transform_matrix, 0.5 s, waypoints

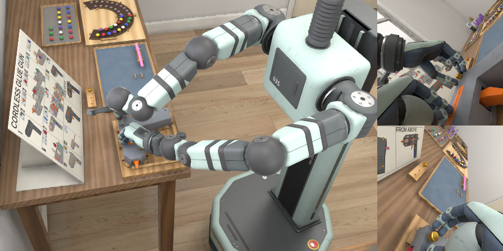R 561 -217 66, 1 0 -100, -41 -91 -1, 22, tips 11 24 104, 20 59 105, 4 58 104, -8 34 52. L 567 -131 62, 25 -45 -86, -40 76 -52, 0, tips 11 -41 102, 18 -41 105, 3 -42 105, -11 -42 102. Base. Camera 834 740 1096, -32 -60 -73, -90 43 4
right matrix: 0.912 -0.411 0.012 0.561 -0.411 -0.912 0.003 -0.217 0.009 -0.008 -1.000 0.066; gripper: 0.022; thumb: 0.011 0.024 0.104; index: 0.020 0.059 0.105; middle: 0.004 0.058 0.104; ring: -0.008 0.034 0.052
left matrix: -0.884 -0.397 0.246 0.567 -0.467 0.759 -0.453 -0.131 -0.007 -0.516 -0.857 0.062; gripper: 0.000; thumb: 0.011 -0.041 0.102; index: 0.018 -0.041 0.105; middle: 0.003 -0.042 0.105; ring: -0.011 -0.042 0.102
base: 0.000 0.000 0.000

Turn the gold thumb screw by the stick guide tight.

right matrix: 0.987 -0.164 0.001 0.561 -0.164 -0.986 0.008 -0.221 0.000 -0.008 -1.000 0.065; thumb: 0.011 0.023 0.104; index: 0.020 0.057 0.105; middle: 0.005 0.057 0.105; ring: -0.008 0.033 0.055
left matrix: -0.883 -0.405 0.235 0.567 -0.469 0.767 -0.438 -0.129 -0.003 -0.497 -0.868 0.050; thumb: 0.014 -0.041 0.102; index: 0.018 -0.036 0.103; middle: 0.003 -0.039 0.104
